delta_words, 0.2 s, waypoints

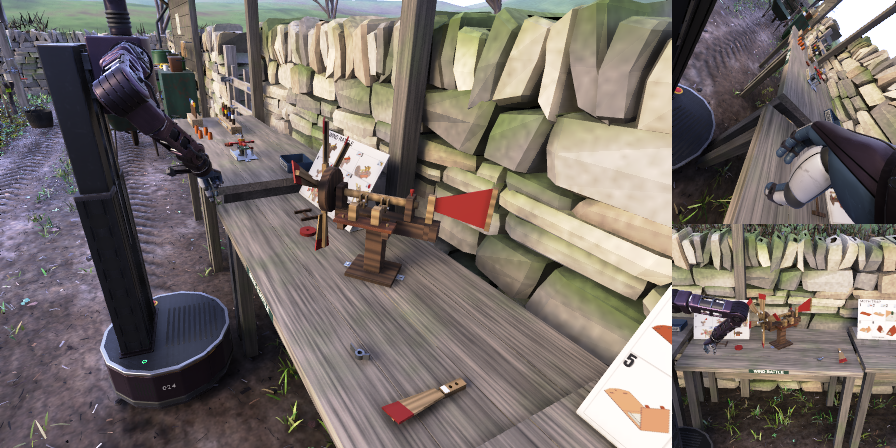R -391 473 1142, 21 98 3, -12 0 99, 32, tips 13 17 104, 20 62 105, 5 62 105, -8 34 55, -18 33 50. Base. Camera 617, 1 44 90, 100 -3 0

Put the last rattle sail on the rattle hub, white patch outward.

R right 1 tipaway 0 open 1t500500500i500501500m500500500r500500500l501500499 B517421501
